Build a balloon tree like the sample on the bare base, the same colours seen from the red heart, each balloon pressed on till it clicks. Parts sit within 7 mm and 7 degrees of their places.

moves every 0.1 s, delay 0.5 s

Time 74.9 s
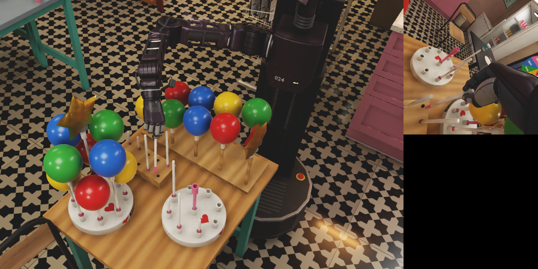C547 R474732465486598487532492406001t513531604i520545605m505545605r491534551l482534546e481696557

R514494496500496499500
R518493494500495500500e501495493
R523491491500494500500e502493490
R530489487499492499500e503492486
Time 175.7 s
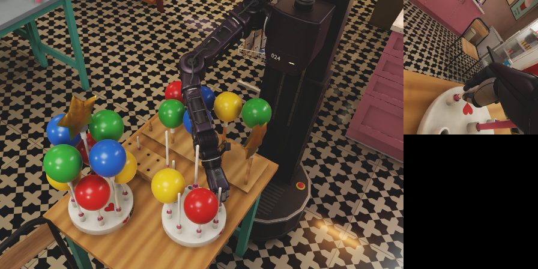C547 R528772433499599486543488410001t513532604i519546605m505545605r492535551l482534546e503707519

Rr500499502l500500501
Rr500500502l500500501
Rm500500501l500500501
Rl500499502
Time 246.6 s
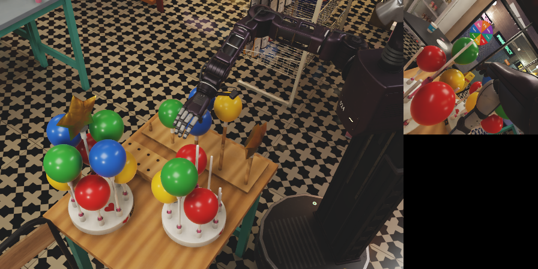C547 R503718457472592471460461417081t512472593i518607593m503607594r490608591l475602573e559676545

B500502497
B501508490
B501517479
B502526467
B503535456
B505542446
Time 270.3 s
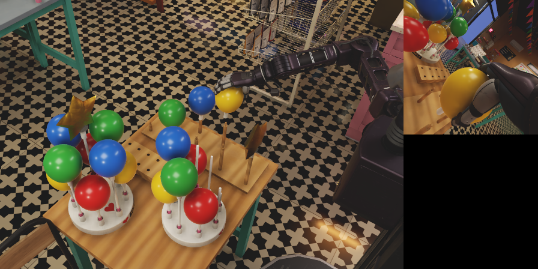C547 R535723504463593506407463494081t513490602i518594600m504591604r489588602l476590584e638680513

R497490445e467492491
R498494444e463495488
R500498444500499499500e460497484
R502503444
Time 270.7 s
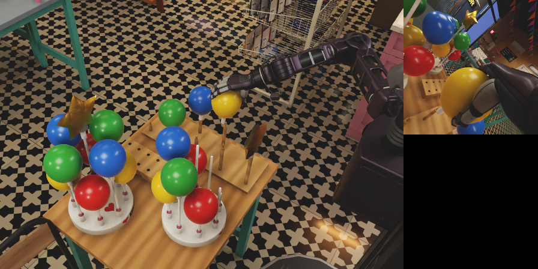C547 R531714487463593506407464494081t513490602i518594600m504591604r489589603l476590584e629678512

R503510446
R505518450
R505529458499500499500e466505477
R505539468t498509502m499493501r502497501e472503478
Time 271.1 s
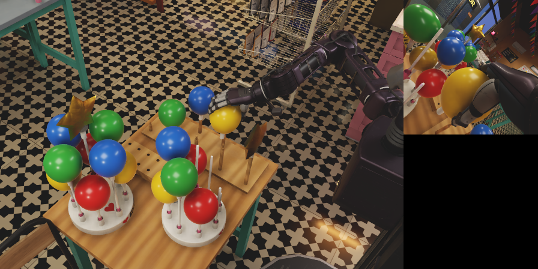C547 R529708462464593505407464494081t513490602i518594600m504591604r489589603l476590584e615675509

R504543480e481510485
R503542490
R501537497
R500528500
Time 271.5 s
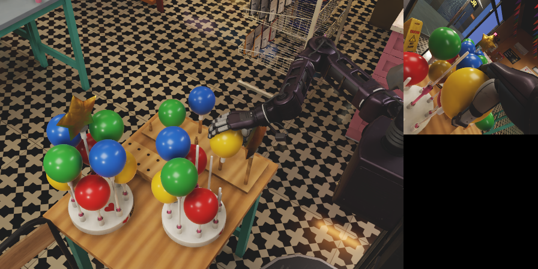C547 R529712441465593505406465494081t513490602i518594600m504591604r489589603l476590584e598677501

R500517499
hold
hold
R500500499
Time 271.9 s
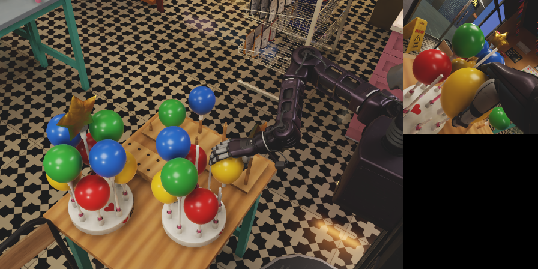C547 R530729431465594504406466494081t512490602i518594601m503590605r490588603l476590584e589682494

hold
hold
R500499500501500501500
R499500501501500502500
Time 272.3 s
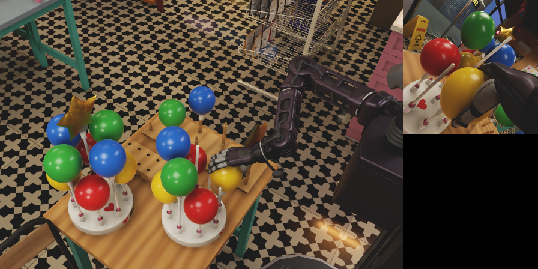C547 R530737431466594504406466494081t513489602i518595600m503592604r490590603l476590584e589689494

R497503501
R497505501
R497505501
R497506500
R499506499
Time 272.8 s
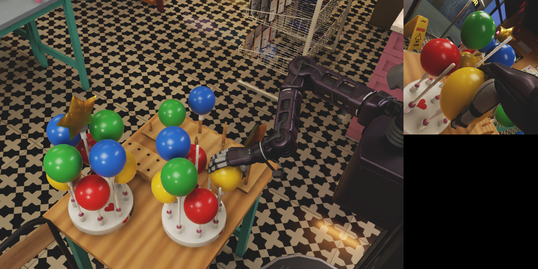C547 R530737432465594505406465494081t513488602i518596599m503593604r489590602l476590584e589689494

R501504498
R501502499e500498501
hold
hold
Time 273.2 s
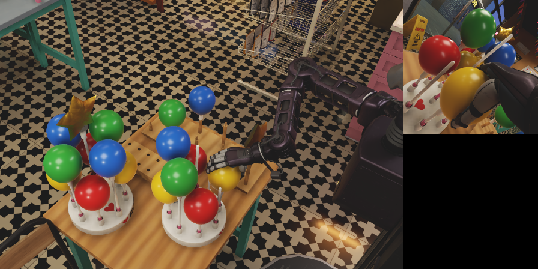C547 R529739432464593505407464494081t513488602i518596599m503593604r489590602l476590584e589691494

hold
hold
R501505498
R501511498
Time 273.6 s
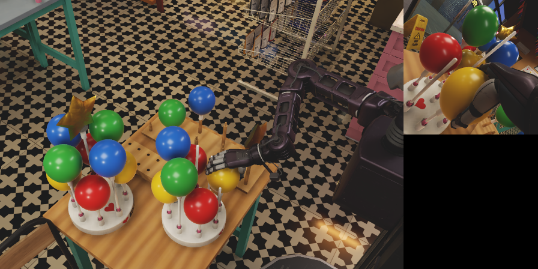C547 R529741433464593505407464494081t513488602i518596599m503593604r489590602l476590584e589692494

R501514498
R501512499
R501512499
R500514499499500500500i498495503m500490502r502494502
R500515499
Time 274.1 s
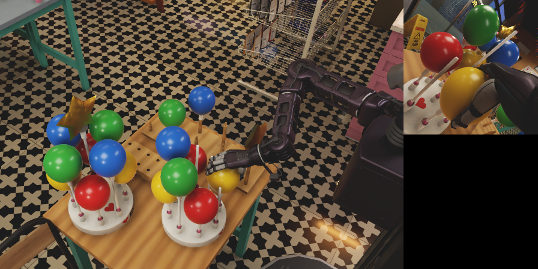C547 R529742432464593505407464494081t513488602i518596599m503593604r489590602l476590584e589692494

R500513500
Rt501512503i500488505m500490502r500497501
hold
hold
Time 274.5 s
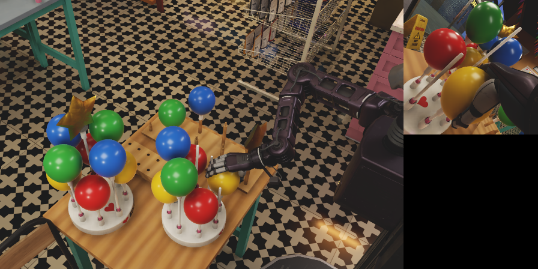C547 R529745432463593505407463494081t512488602i518599598m503594603r489592602l476590584e590695494

hold
R499513501
R499514501
R500514501500500498500
hold
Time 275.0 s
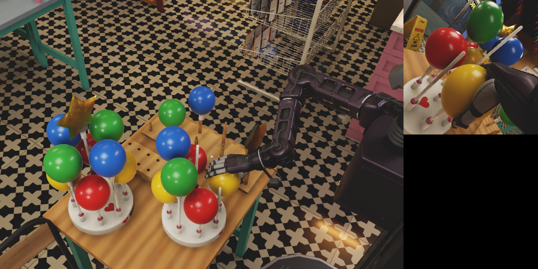C547 R529746432462592504408462494081t512488602i518601597m503594604r488591602l476590584e590697494

hold
hold
R498513502499500498500
R497513503498500498500e502502501
R497508502
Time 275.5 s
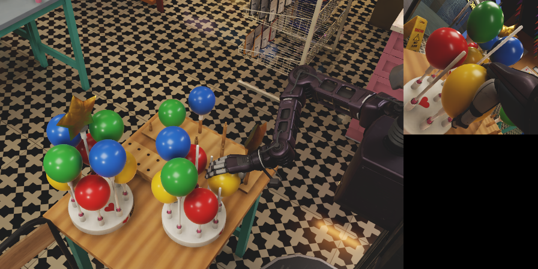C547 R529746432461592504408461494081t512488602i518601597m503595604r488592602l476590584e591698494

R498502501
R498496500
R499492500
R500489499
R501490498
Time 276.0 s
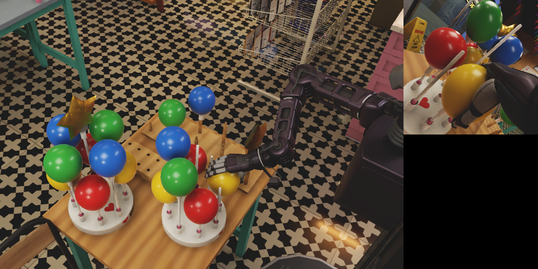C547 R529746433461592502408461495081t512488602i518601597m503595604r488592602l476590584e591697494

Rt498514503i500492504r501498500
hold
hold
R502503499500500500500
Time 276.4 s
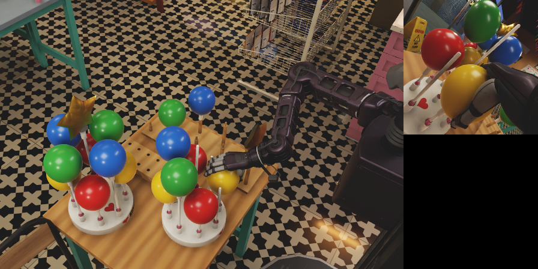C547 R528745433463593502407463495081t513488602i518600598m503594604r488590603l476590584e591695495

R503507500
R502508500
R501507499500500500500
hold
hold
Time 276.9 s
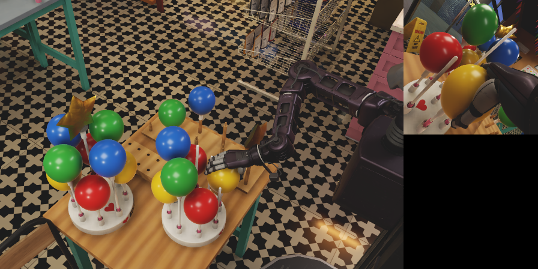C547 R528742433462593502407463495081t513488602i518600598m503594604r488590602l476590584e591694495

hold
R501500499500500500500t499507502i500496502m500495501r501499500
Rt500499500i500500501m500499500r500499500
Rt500498499i500502499m500502499r500502499l500502498
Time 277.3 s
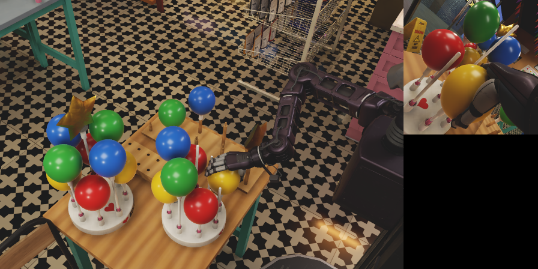C547 R529745433462592502408462495081t513488602i518600597m503594604r488590602l476590584e592696495

R500500499t498496498i500503497m500504497r500504498l500504497
Rt500492496i500507493m500511491r500516489l499512490
Rt500486490i500508493m500513489r501515490
Rt499490493i500504497m500509493l499507493
Ri499497502m500503497l500503497
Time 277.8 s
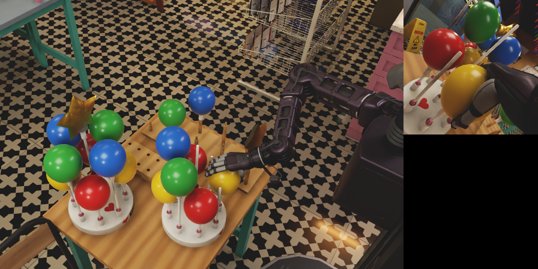C547 R529745433461592501408461495081t513488602i518601597m503594604r488591602l476590584e592697495

Rt500499499m500499500
hold
Ri500499501
Rt501500500
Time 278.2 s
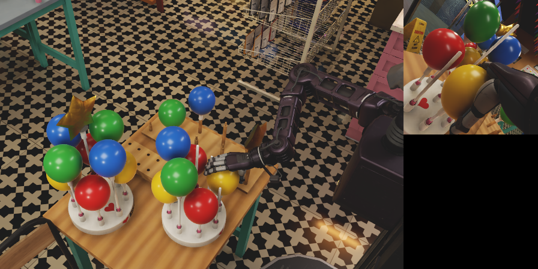C547 R529745433461592501408461495081t512481599i518607592m503602598r488600596l476598578e592697495

hold
hold
hold
hold
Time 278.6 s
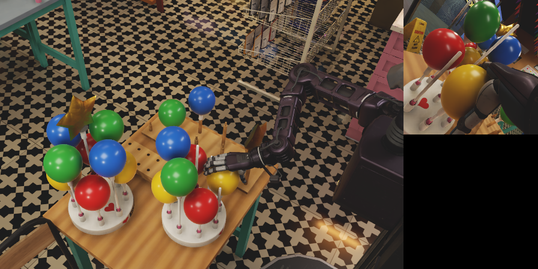C547 R529745433461592501408462495081t512472593i517606593m503607593r489607591l475602573e592697495

R504491499e499490502
R508481499
R512471499
R513467499
R511463500e503471506
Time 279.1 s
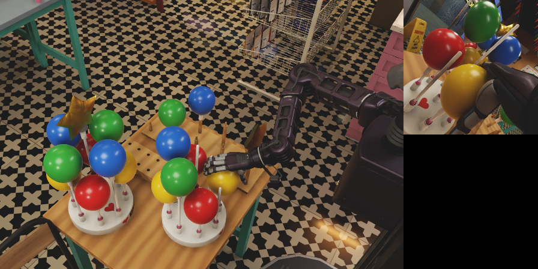C547 R529745433461592501408462495081t513472593i517606593m503607594r489607591l475603573e592697495

R505462503
R493459509
R481458515501501500500
R471461522501504500500e510467505
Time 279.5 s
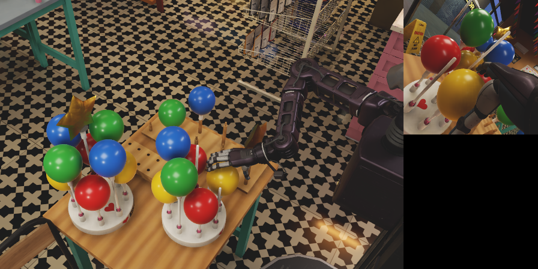C547 R532739433461592501408461495081t513472593i517606593m503607594r489607591l475603573e592692497

R466464527501506500500e507471500
R463470532501508500500e506477500
R463477535502508500500e503483498
R462484539502509500500
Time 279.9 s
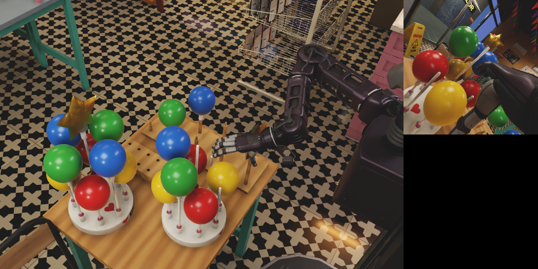C547 R534723435461592501408462495081t513472593i517606593m503607594r489607591l475603573e595679499

R463491542502509500500
R465499544501509500500
R468507545502508500500e495506498
R471515546502506500500e495510499
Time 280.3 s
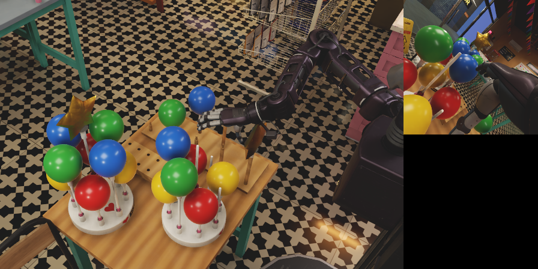C547 R521708447462592505407462501081t513472593i518606593m503607594r489607591l475603573e598667500

R475521545501504500500e495515500
R479528544501503500500e496520501
R482533542e495522500
R486538540e496524500
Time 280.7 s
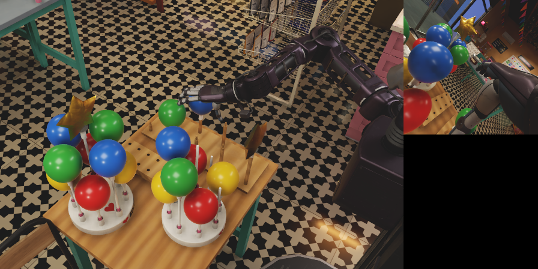C547 R507704465464593512408463512081t513472593i517606593m503607594r489607591l475603573e598666499

R489541537e494524498
R492543533e494526498
R494541527
R497535518
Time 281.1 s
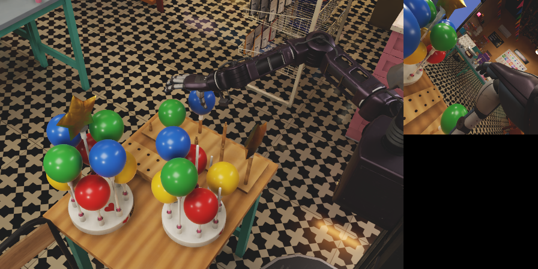C547 R496712485466593515409463518081t513472593i518606593m503607594r489607591l475603573e596671499

R499527510
R500514503
hold
R501500498500500500500
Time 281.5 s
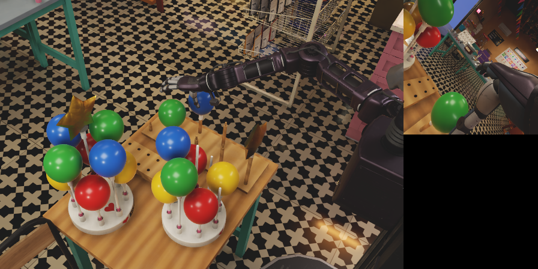C547 R492728502466593516409463518081t513472593i518606593m503607594r489607591l475603573e593680498

hold
R500501499t500502502i500498502m501497503r500497502l501498502
R497509500t500511506i500494503m501497501
R494518502t500502502i500498502m500498502
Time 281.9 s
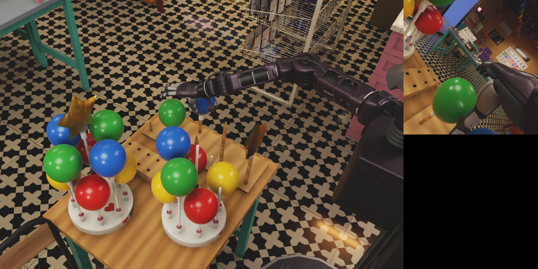C547 R491740508465593516409463518081t513472593i517606593m503607594r489607591l475603573e592688497

R492523502t500514507i500492504m500496501
R491522502t500496498i500502499m500500501
R492520502
R494516502
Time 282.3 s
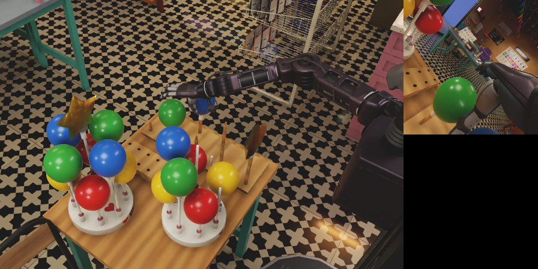C547 R491740508465593516409463518081t513473594i517605594m503606595r489606592l475601574e592688497

R497509501t500497498
hold
hold
hold
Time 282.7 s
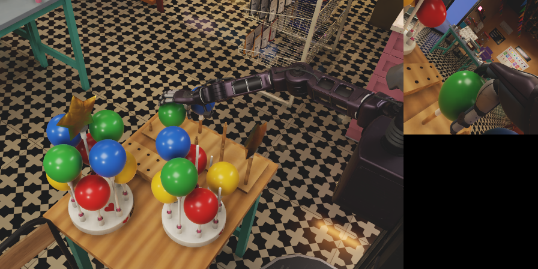C547 R488750509466593515409463518081t513480598i517601596m503603596r489605593l476601575e587694492

R500499498
Rt500503502i500495503m500495503r500495504l501497503
Rt500505504m500495504
Ri500496503m500495503r500495504l500496504
Rt500503502i500497503m500495504r500494503l500496504
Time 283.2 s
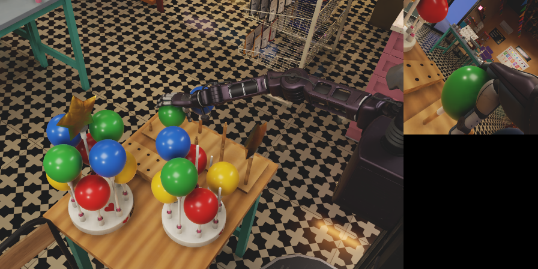C547 R486753510465593516409463518081t513475595i517604595m504604596r489605593l476601575e584696488

Rt500500499i500502499m500495503r500494503l500496504
Rt500498498i500499500m500499500l500495504
Rt500502500i500497501m500499499
Rt500508504i500494503m500498500
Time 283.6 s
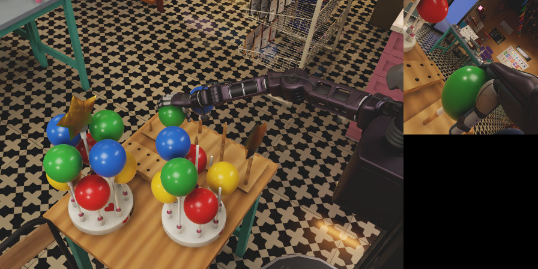C547 R486753510465593516409463518081t513478597i517600597m504600599r489600596l476598578e584696488

Rt500511505i500493503m500497501
Rm500496501
Rt500508502i500492503m500494502r500498502l500498501
Rt500506502i500492504m500493503r500497502l500497502
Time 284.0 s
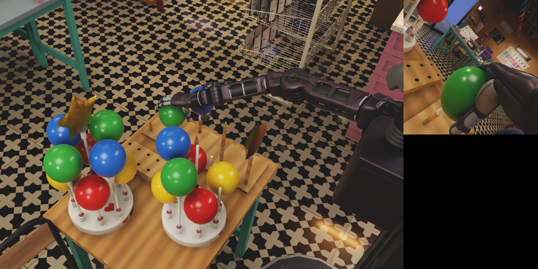C547 R486753510465592516409463518081t513479597i517600598m503598601r489594600l476593582e584696488

Rm500493503
R501498498t500506502i499492503m500493502r500497501l500498501
R501490498t500507502
R501480499500500500500m501495501
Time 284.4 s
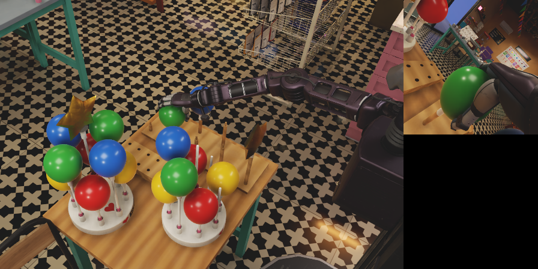C547 R486753510465592516409463518081t512486601i518596599m503596601r489594600l476591583e584696488

R501467499500499500500i500495502e504475509
R502460497500497500500t498506501m501495501e505465509
R506460490500492500500e509464512
R512462484500486500500
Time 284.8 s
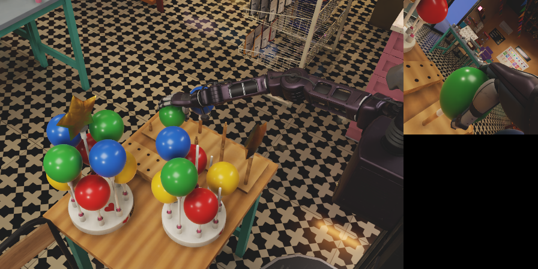C547 R486752510465592516409463518081t513487601i518593601m503593603r489590602l476588585e584696488

R517464476499482500500e521473518
R520466471499481500500
R522469466499480500500
R523470464500479500500i499492503m500492502r500499500l500499501
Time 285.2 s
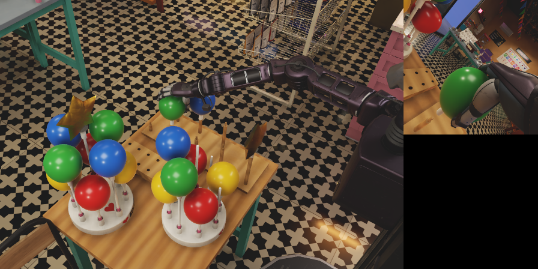C547 R486741510465592515409463516081t513489602i518593601m503593603r489590602l476588585e586687492

R523473463500479500500t499506501r500498500
R523475462499479499500
R524477462499480499500
R524478461499480500500
